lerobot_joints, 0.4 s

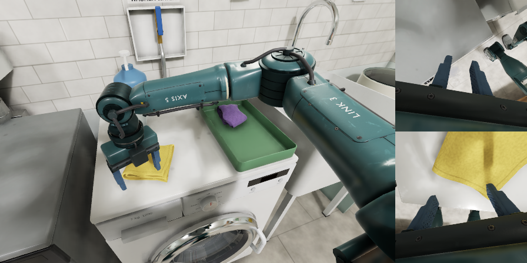R joints 96 13 -100 91 -84 82 57, 443 3 894, 0 -1 -100, 34 -94 1, 85. L joints 134 75 -124 117 -75 84 -10, 395 324 994, 11 -13 -99, -75 -66 0, 32. Torso joints 340. Base. Head -20 39. Camera 109 -29 1279, 73 -27 -63, -34 -94 0
{"right_j1.pos": 96.2, "right_j2.pos": 12.9, "right_j3.pos": -100.0, "right_j4.pos": 90.5, "right_j5.pos": -83.9, "right_j6.pos": 81.8, "right_j7.pos": 56.9, "right_grip.pos": 77, "left_j1.pos": 134.2, "left_j2.pos": 74.8, "left_j3.pos": -123.8, "left_j4.pos": 116.7, "left_j5.pos": -74.8, "left_j6.pos": 83.9, "left_j7.pos": -9.9, "left_grip.pos": 29, "t1.pos": 340.4, "forward.pos": 0.0, "left.pos": 0.0, "turn_left.pos": 0.0, "pan.pos": -20.2, "tilt.pos": 39.1}

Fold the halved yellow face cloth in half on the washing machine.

{"right_j1.pos": 94.1, "right_j2.pos": 12.6, "right_j3.pos": -101.4, "right_j4.pos": 90.2, "right_j5.pos": -85.8, "right_j6.pos": 79.9, "right_j7.pos": 57.1, "right_grip.pos": 77, "left_j1.pos": 134.2, "left_j2.pos": 74.7, "left_j3.pos": -123.8, "left_j4.pos": 116.7, "left_j5.pos": -74.8, "left_j6.pos": 83.8, "left_j7.pos": -9.9, "left_grip.pos": 29, "t1.pos": 340.4, "forward.pos": 0.0, "left.pos": 0.2, "turn_left.pos": 0.0, "pan.pos": -20.1, "tilt.pos": 39.1}
